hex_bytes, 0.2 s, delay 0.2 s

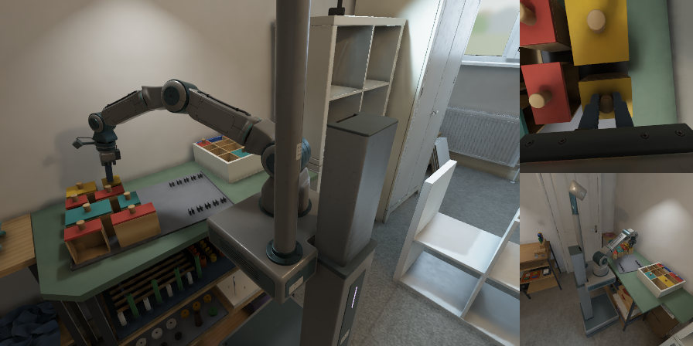R -605 494 897, -13 99 -8, -55 0 84, 19. Base. Camera 617, -1 48 88, 100 2 0

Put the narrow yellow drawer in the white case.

7A880E68F800800800FF9800800800
